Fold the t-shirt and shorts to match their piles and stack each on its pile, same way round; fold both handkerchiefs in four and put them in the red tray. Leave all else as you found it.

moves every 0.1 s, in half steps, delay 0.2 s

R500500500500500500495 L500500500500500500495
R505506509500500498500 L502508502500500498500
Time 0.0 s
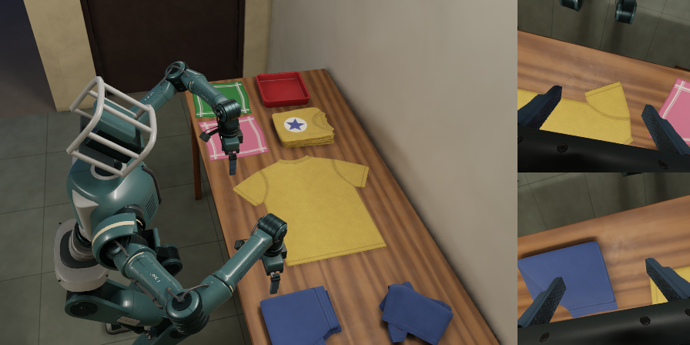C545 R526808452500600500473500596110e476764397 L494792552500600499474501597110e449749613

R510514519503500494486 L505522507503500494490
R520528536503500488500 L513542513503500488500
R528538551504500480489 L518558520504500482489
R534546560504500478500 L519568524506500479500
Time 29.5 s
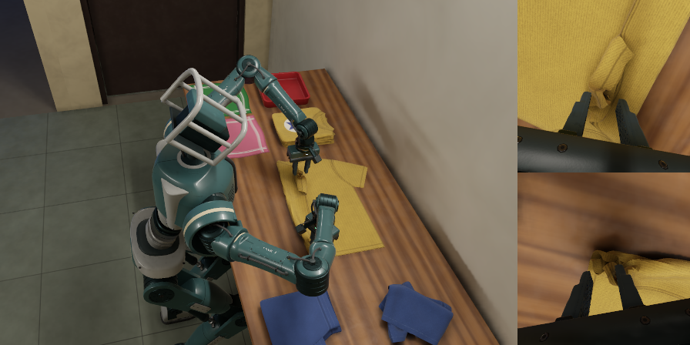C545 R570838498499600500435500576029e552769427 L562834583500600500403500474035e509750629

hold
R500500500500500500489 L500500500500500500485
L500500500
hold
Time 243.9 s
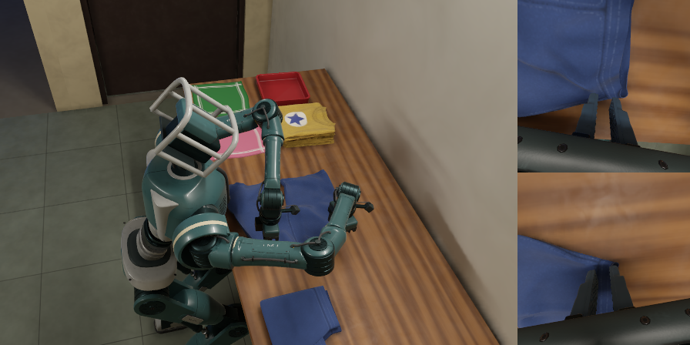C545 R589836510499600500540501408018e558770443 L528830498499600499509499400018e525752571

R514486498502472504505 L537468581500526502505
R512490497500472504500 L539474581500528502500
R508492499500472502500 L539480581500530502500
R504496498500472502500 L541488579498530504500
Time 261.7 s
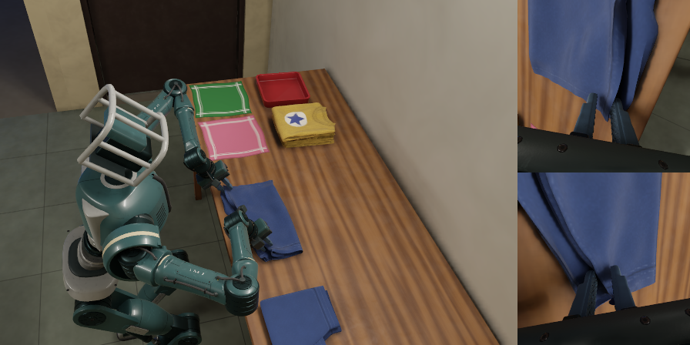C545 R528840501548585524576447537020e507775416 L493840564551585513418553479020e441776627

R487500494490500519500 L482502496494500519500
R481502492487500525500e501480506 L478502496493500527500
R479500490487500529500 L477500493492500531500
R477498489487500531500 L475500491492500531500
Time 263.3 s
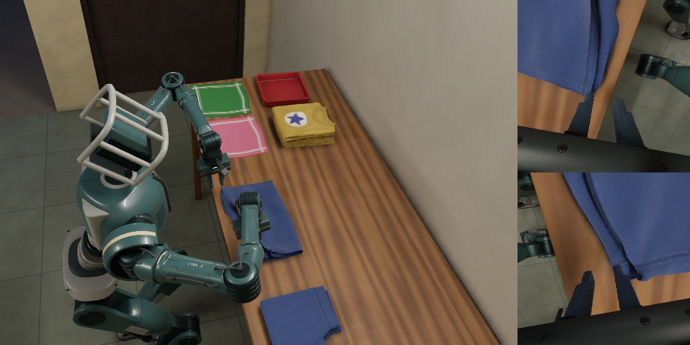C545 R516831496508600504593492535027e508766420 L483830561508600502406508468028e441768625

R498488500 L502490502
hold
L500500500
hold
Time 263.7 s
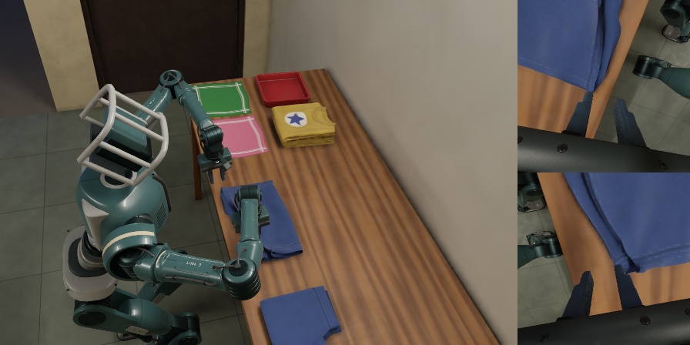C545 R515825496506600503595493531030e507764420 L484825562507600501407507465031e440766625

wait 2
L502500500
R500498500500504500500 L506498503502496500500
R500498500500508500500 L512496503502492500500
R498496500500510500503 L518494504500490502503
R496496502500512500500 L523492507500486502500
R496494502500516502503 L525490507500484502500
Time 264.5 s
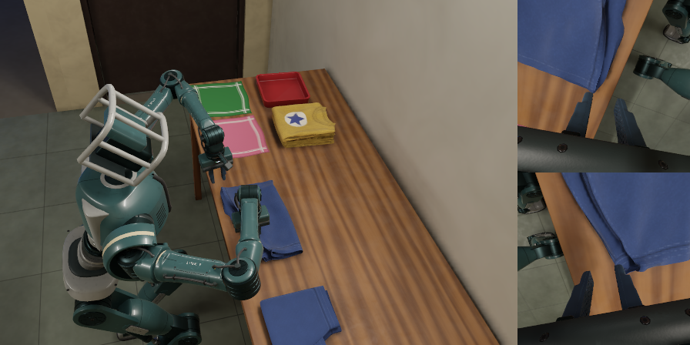C545 R515825496506600503596493529030e507764420 L485825562506600502408507463031e441766625

R496494502500518502500 L529490507502482502500
R494494503502520500500 L533490508502480502504
R493496505502520500500 L535490508500480502500
R493496505500520500505 L535490508500480502500
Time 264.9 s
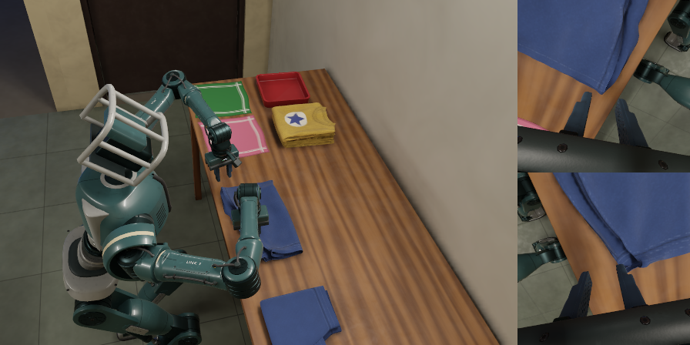C545 R514824496506600502598494518035e507763421 L490823563504600503412505452034e444765623

R495496508500520502500 L535492508502480502500
R495496508500522502500e501490510 L533492508502478502504
R495496508500522500500e499486508 L533494508502478502500
R495498509500520500504 L535496508500480502500
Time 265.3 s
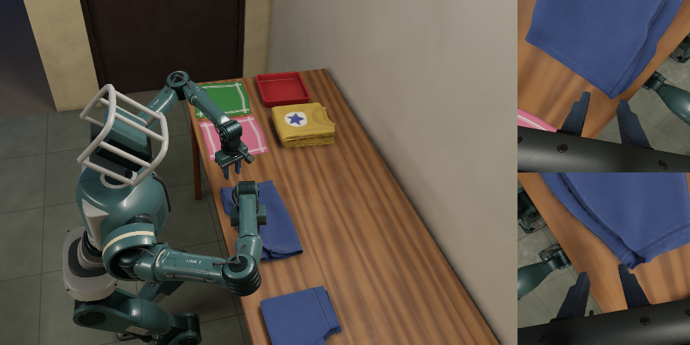C545 R512823498505600502600495501040e507761423 L499821565502600504421504438041e449764620

R495498511502520500500 L536498506500480502500
R497500512502522500500 L536498506502478502500
R494500513502528500500 L538500504502474500500e522492480
R496500516502532500500 L540500500500472500503e522494480
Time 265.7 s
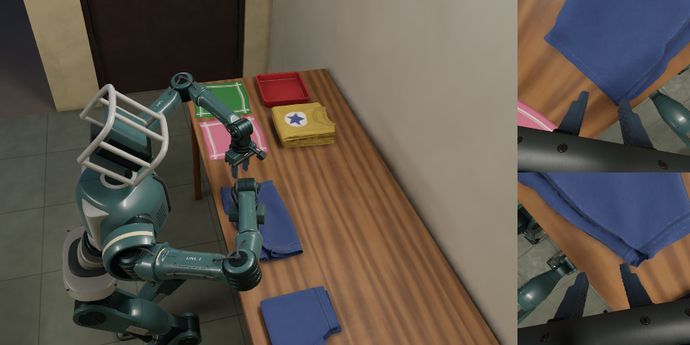C545 R512822500505600501599495488044e508760425 L505820566499600504431503428042e452763618

R494500519502536500500 L545500497498470500500e527498477
R493502523502536500500 L547502493498470500500e529500473
R493504527502536500500 L551504490498468500500
R493504529502536500500 L552502486498468500500
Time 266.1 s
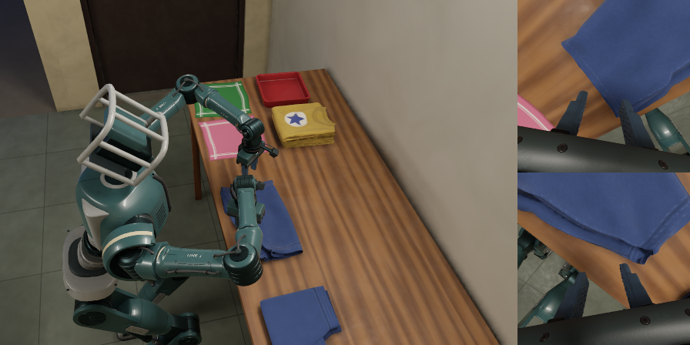C545 R510822503505600501594495466044e508759428 L514820566497600504446502416045e457762613

R492502531502538500500 L550502481498470500500
R492504533502538500500 L551504479500470500500
R490504535502536500500 L547506477500470500500
R490506535502536500500 L543506477498468500500
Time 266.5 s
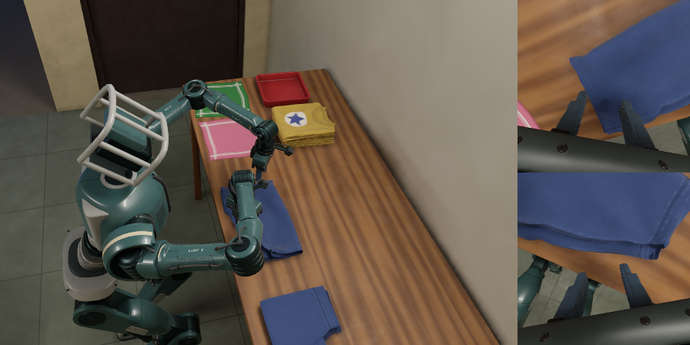C545 R509823509505600501581496441044e509758435 L525820563496600502467500406045e464763606

R490504535504536500500 L537504476498468500500
R490506535504536500500 L533504475498470500500
R492506533502534500500 L525506475500472500500
R492508531502530500500 L517508476500476500500
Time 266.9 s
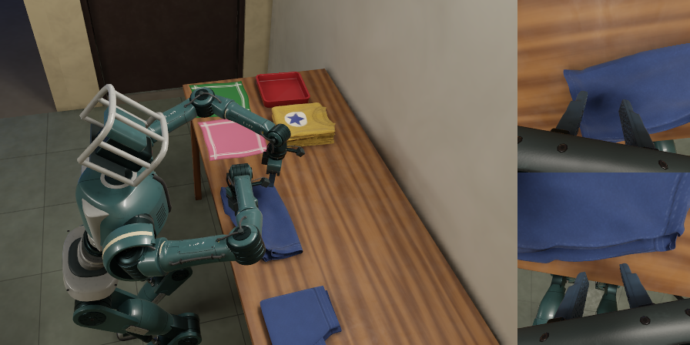C545 R507824516505600501562498422044e510757442 L534821559495600500490499401045e471764597

R494508532502522500500 L511510475500480500500
R497510530502518500500 L511512475500484500500
R497512530500516500500 L511516477500488500500
R499512528500514500500 L508518479500488500500
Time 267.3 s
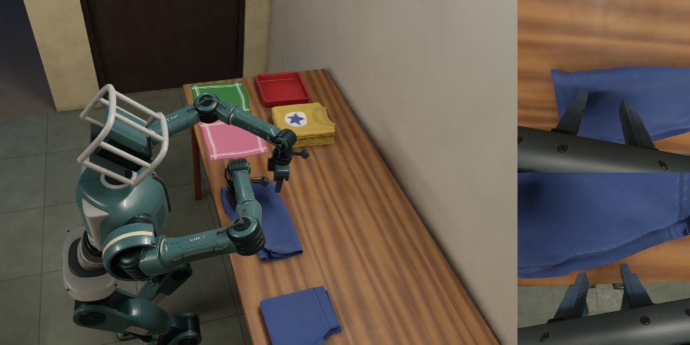C545 R505825523505600501544499410044e510757450 L538823553495600499508499400045e475766591

R501512528500512500500 L506518481500488498500
R501512526502512498500 L506518481500490498500
R500512522502510498500 L506518483502492500500
R502510518502510500500e496496520 L506516487502492500500
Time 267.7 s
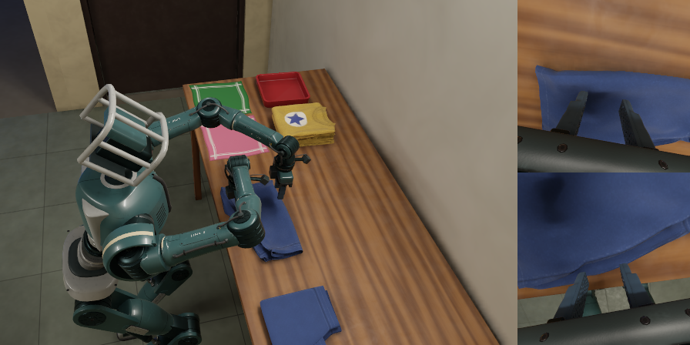C545 R505828529505600501534499406044e509758456 L540827549495600498517499402045e477767588

R502510516500508500500e496498518 L503512488500494500500
R500506514500506500500 L503510492500494500500
R499504510500504500500 L503508494500496500500
R501502506 L503504494
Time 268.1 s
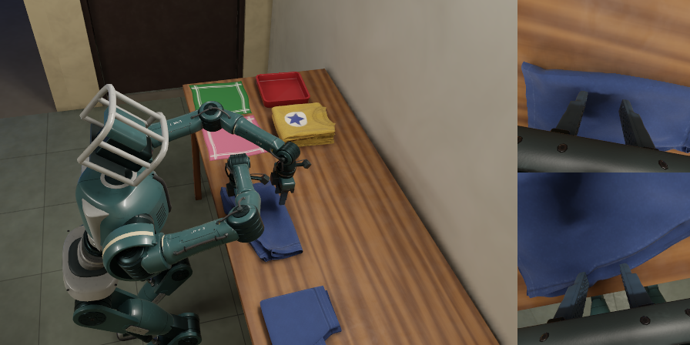C545 R506830534505600501527500404044e509758461 L541830545495600499523500403045e478769585

hold
hold
hold
R500514500 L500512500
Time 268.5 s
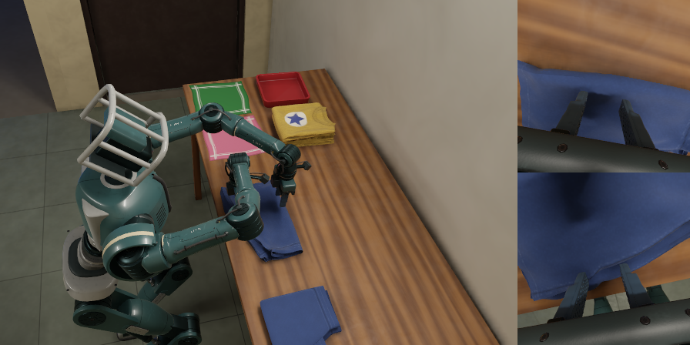C545 R506831535505600501525500403044e509759462 L541831544495600499525500403045e479770584

R502528500 L500526502
R502538500 L500538502
R504540502 L500542502
R502542502 L500542500
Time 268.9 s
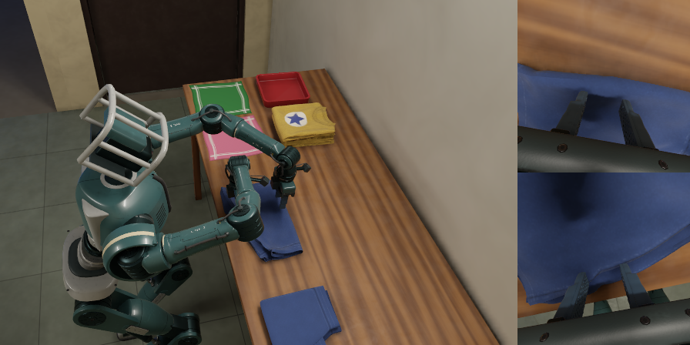C545 R506835535505600501525500403044e509761463 L541834544495600499525500403045e479771584

R502540502 L500536500
R502530500 L500528500500500500497
R502518500 L500518500
R502508500 L500510500
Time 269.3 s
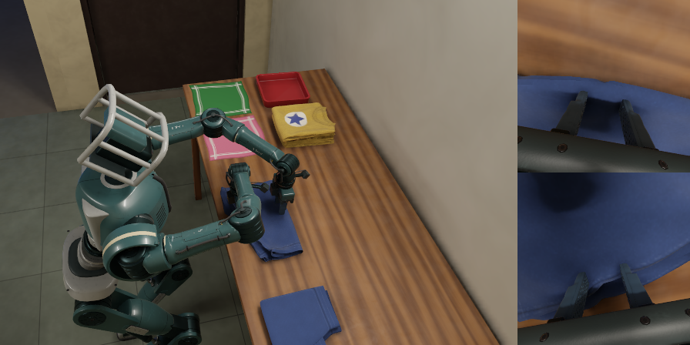C545 R506843536505600501525500403044e510765464 L541843545495600499525500403045e480775584

hold
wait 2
L500506502500500500503
hold
hold
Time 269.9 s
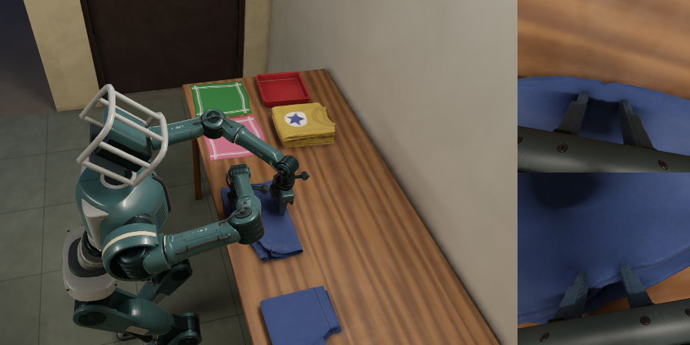C545 R506844536505600502525500403044e510766464 L541844544495600499525500403042e480776584

R500506498500500500495 L500504500502500502495
hold
hold
L500506502500500500500
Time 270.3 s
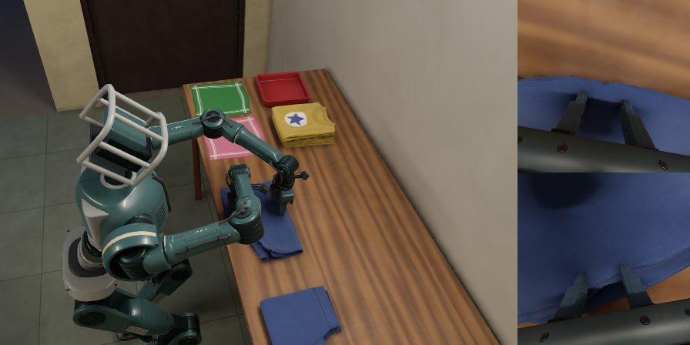C545 R506844536505600502525501403041e510766464 L541844545495600498525500403044e480776584

R502506498498502500496 L500506502500500500495
hold
R500506498498500500500
R500506498498500500497
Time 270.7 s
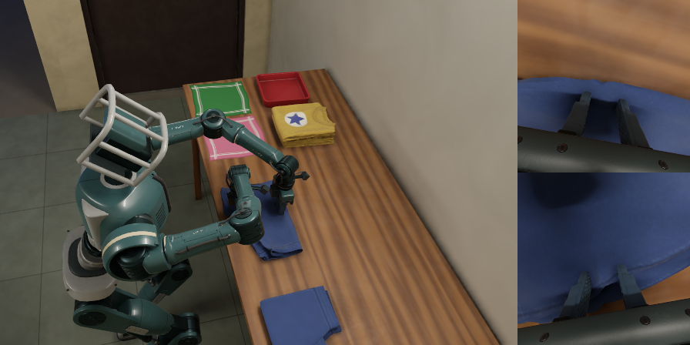C545 R506844536505600502525501403036e510766464 L541844544495600498524499403035e480776584

R502506498498500500495 L500504502502498500496
hold
hold
L500506502500500502500
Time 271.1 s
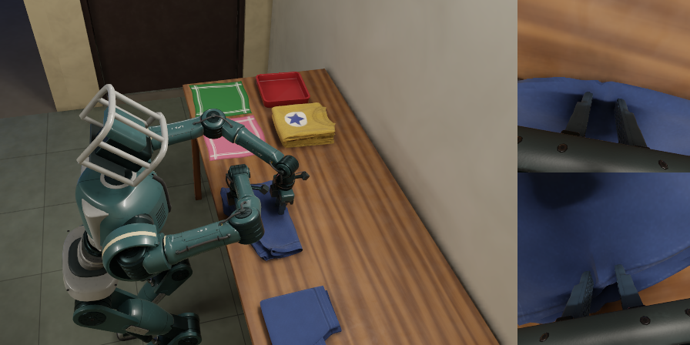C545 R506844536505600502525500403031e510766464 L541844544496600498525500403031e480776584

hold
hold
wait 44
R500506498498500500495 L500506502502500500495
hold
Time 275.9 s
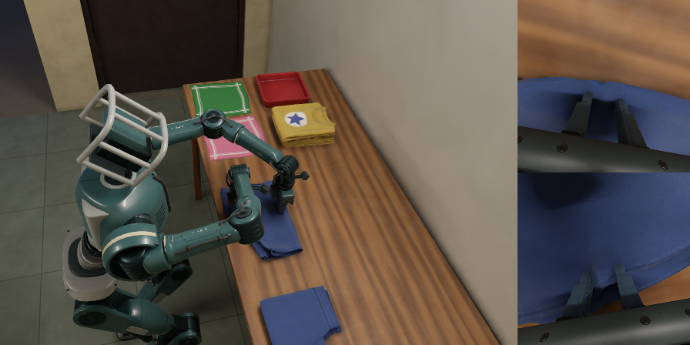C545 R506844536505600502525500403031e510766464 L541844544495600498525499403031e480776584

hold
R502506496
R502506496500500500495 L500506504500500502495
hold
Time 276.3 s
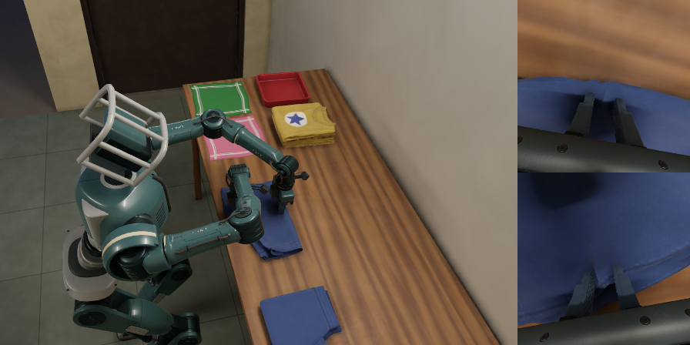C545 R506844536505600502525500403026e510766465 L541844544496600498525500403026e480776584

hold
hold
R500506498498500500495 L500506502502500500495
hold
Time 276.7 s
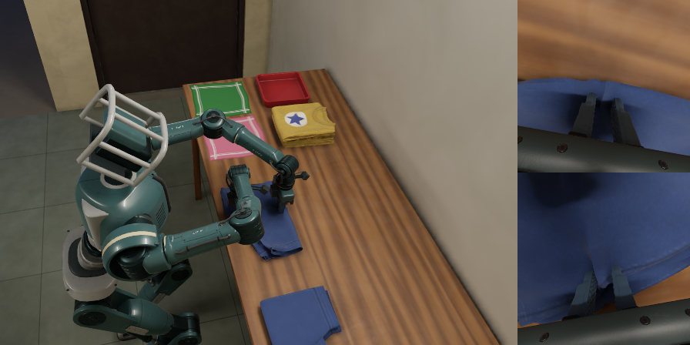C545 R506844536505600502525501403022e510766464 L541844544495600498525499403022e480776584

hold
R500506498498500502495 L500506502502500502495
hold
hold
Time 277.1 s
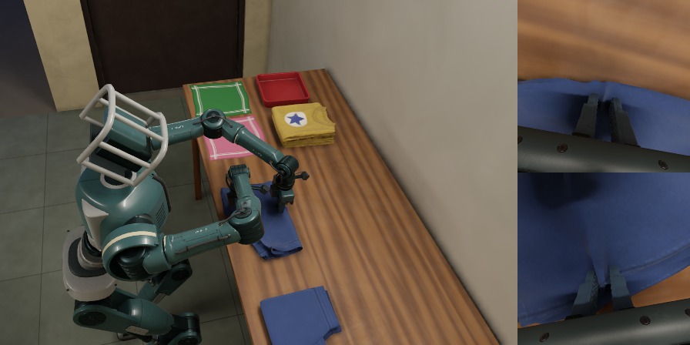C545 R506844536505600502525500403013e510766464 L541844544495600499525500403013e480776584

L500506502500500500500
R500506498500500500493 L500506502500500500494
R500506498500500500493 L500504502500500500494
hold
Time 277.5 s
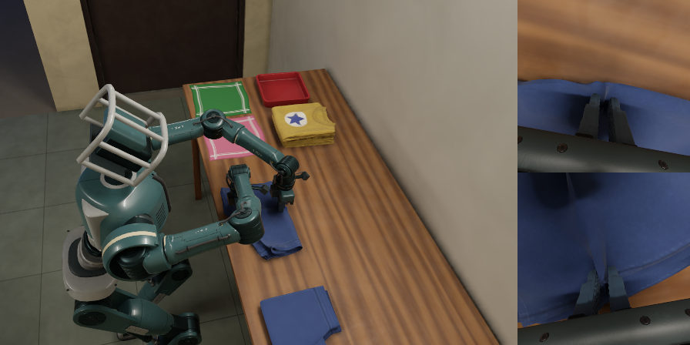C545 R506844536505600502525500403009e510766464 L541844544495600498525500403008e480776584

L500506502500500500495
hold
R500506498498500500490
hold
hold
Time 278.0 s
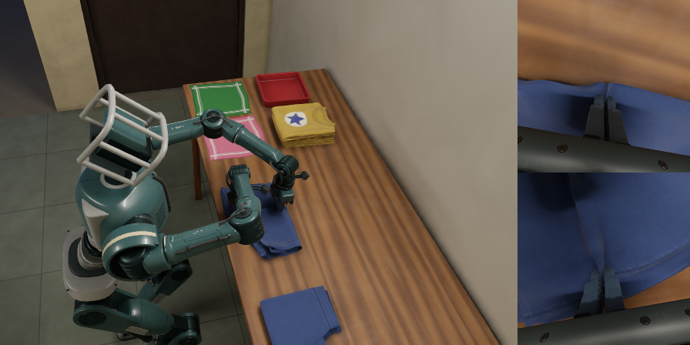C545 R506844536505600502525501403005e510766464 L541844545496600498525500403002e480776584

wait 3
R500496496 L498494500
R498484496 L498484500
R496476498 L496478498
R492476497 L494476497
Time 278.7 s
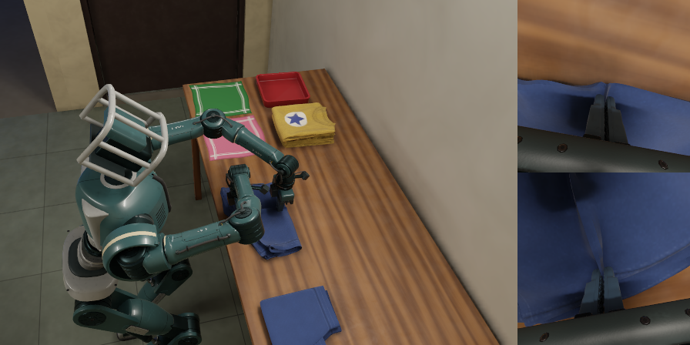C545 R506844536505600502525500403004e510766464 L541843545495600498525500403002e480776584

R488486497 L490484499
R484496496 L486496498
R484504496 L486504496
R486508496 L488508497
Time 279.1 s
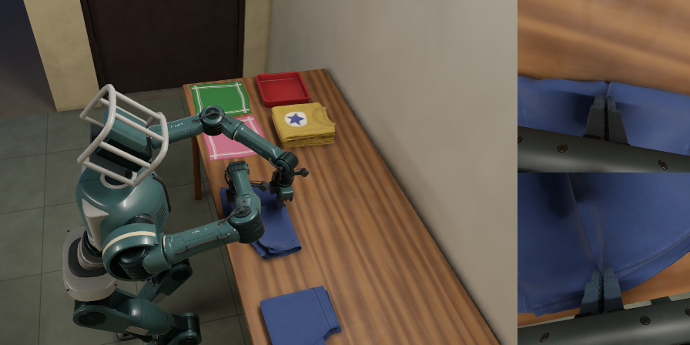C545 R505840535505600502525500403004e510763463 L540839544495600498525500403002e479774585

R490514497 L490514497
R494520499 L494520499
R496520500 L498520500
R498516500 L498516500
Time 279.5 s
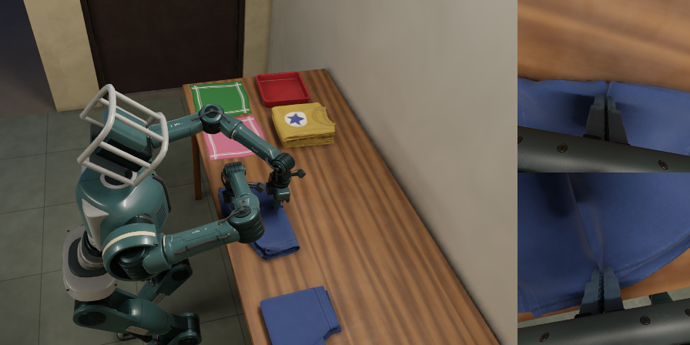C545 R502841534505600501525500403004e510764463 L537841544495600499525500403002e478774587

R498510500
L500504500
hold
hold
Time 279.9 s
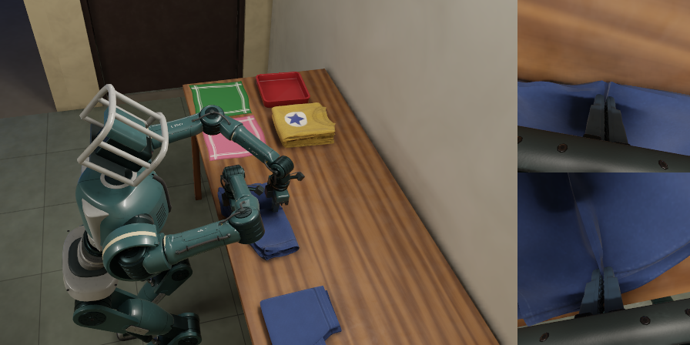C545 R502844534505600502525500403004e510765464 L537844543495600498525500403002e478775587

hold
R500504500500500500510 L500504500500500500512
hold
hold
hold
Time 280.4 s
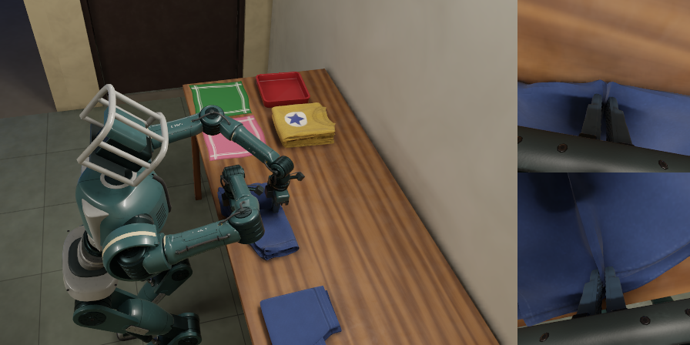C545 R502844534506600502525500403013e510765464 L537844543496600498525500403014e478775587

R500504500500500502509 L500504500500500502508
hold
R500504500500500500508 L500504500500500500508
hold
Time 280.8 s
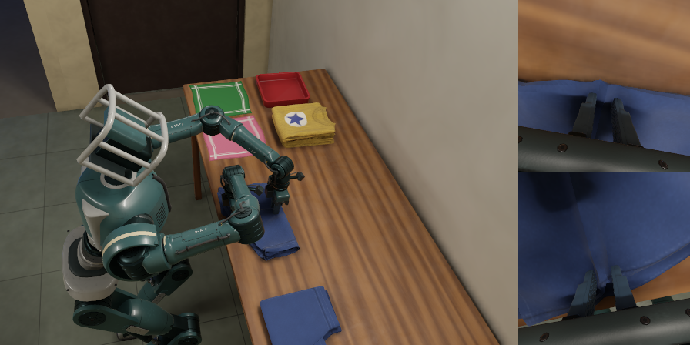C545 R502844534505600502525500403022e510765464 L537844544495600498525500403022e478775587

R500504500500500500508 L500504500500500500509
hold
R502504500500500500509 L500504498500500502508
hold
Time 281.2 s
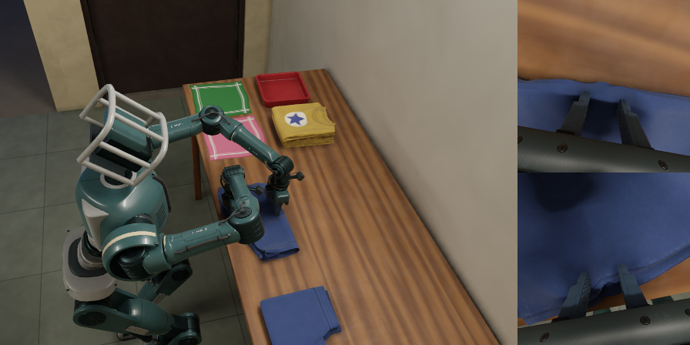C545 R501844534505600502525500403037e510765464 L537844544495600498525500403038e478775587

hold
R500494500 L500494500
R500482500 L502482500
R500470500 L504468500
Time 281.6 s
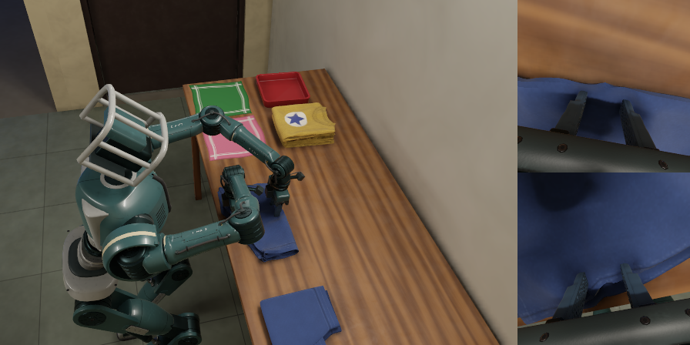C545 R501844534505600502525500403046e510765464 L537844544495600498525500403046e478775587

R498462500 L508462501e499474494
R498472500 L506472501e501478492
Le500490496
hold
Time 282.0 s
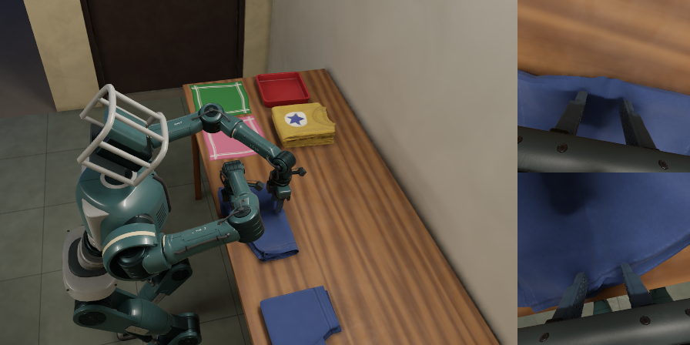C545 R501838534505600502525501403046e509762463 L538837544495600498525500403046e478772587

hold
R494500497500494496500 L508504499500500498500
R487502492501488492497 L516506500502500496496
R485502490503484490500 L520510500502500496500
R487504490505482489500 L520514500500500496500
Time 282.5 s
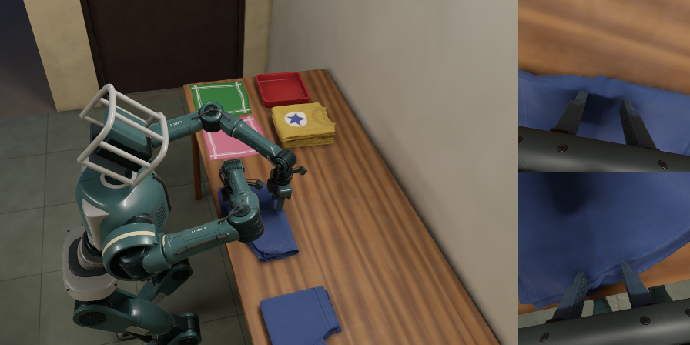C545 R501837534506600502526500403046e509761462 L538837544495600498525500403046e478771586

R489506495506482487500 L514518500500500496500
R492510495504482486500 L506518499
R496520498503486490500 L502520498
R502528498503492494500 L502522500
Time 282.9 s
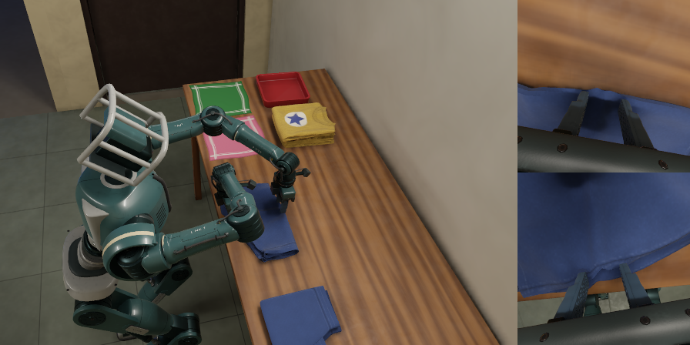C545 R498838532514599506538500407043e509759461 L542840544498600499525500403042e480773583

R502530498 L502518500
R502526498 L500512500
R502516498500500500497
R502506500500500500509
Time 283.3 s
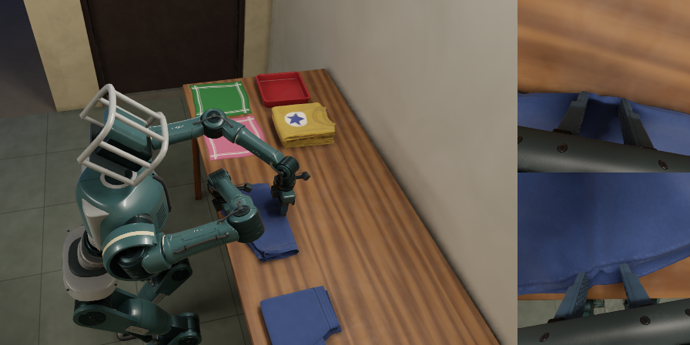C545 R497843532518598509544500410043e509761461 L543844544498600500525500403042e480775583

hold
hold
hold
hold
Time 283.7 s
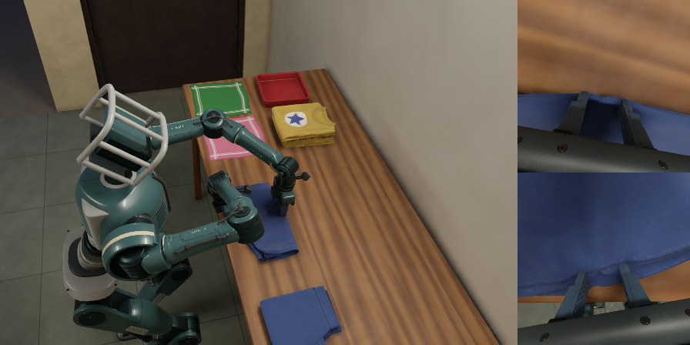C545 R498844532518598510544501410042e510762461 L543844543499600499525500403042e480775583

R500506500498500500495 L500504500500500500495
hold
R500506500498500500495
R502506498
R502506498500500500495 L500504502502500502495
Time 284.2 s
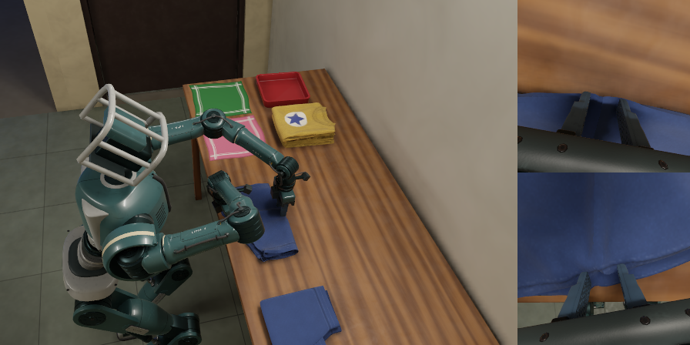C545 R497844532519598510545500410037e510762462 L543844543499600499525499403037e480775583

hold
hold
L500504502500500500500
R500506498498500500494 L500504502500500500495
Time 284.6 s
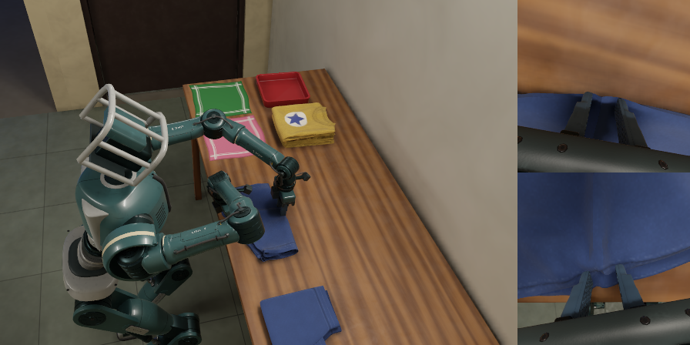C545 R498844532519598510545501411033e510762461 L543844543498600499525500403032e480775582

hold
hold
hold
R500506498498500502495 L500504502502500500495
hold
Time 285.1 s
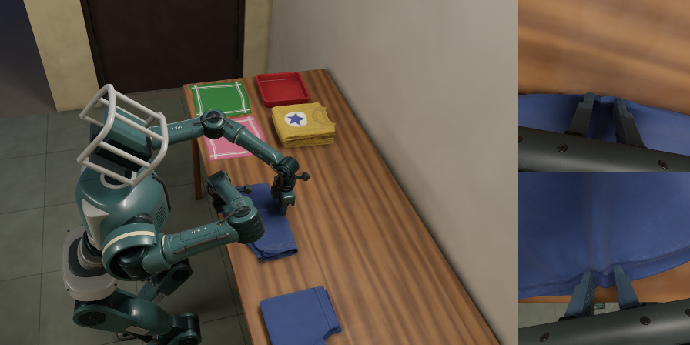C545 R498844532519598510545501411027e510762461 L543844543498600499525499403027e480775583

hold
hold
R500506498498500500495 L498504502500500500495
hold
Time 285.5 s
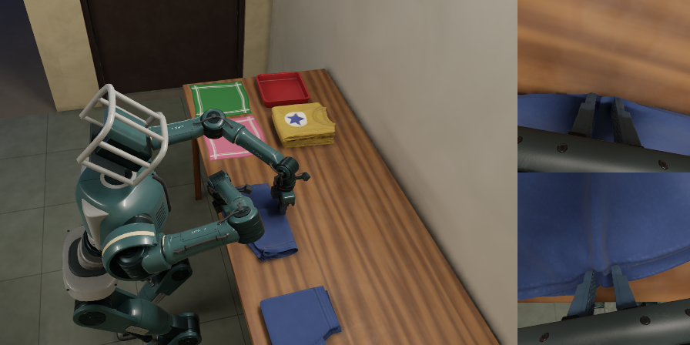C545 R498844532519598510545500411023e510762461 L543844543499600500525500403023e480775583

L500504502
hold
R500506498500500500494 L500504502500500502495
hold
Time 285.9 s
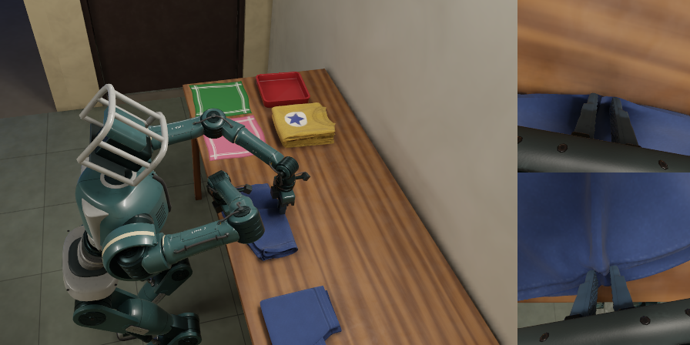C545 R498844532519598510545500411018e510762462 L543844543499600499525500403018e480775583

hold
L500504500502500500500
R500506498498500502493 L500504500502500500493
R500506498498500502493 L500504500500500500493
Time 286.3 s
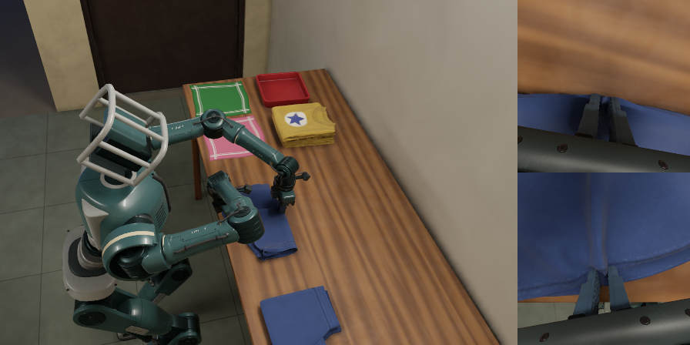C545 R498844532519598510545500411013e510761461 L543844543498600499525499403013e480775583

R500508498
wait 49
R500506498 L500502500
R500500498 L500498500
R500494498500502502500 L500490500
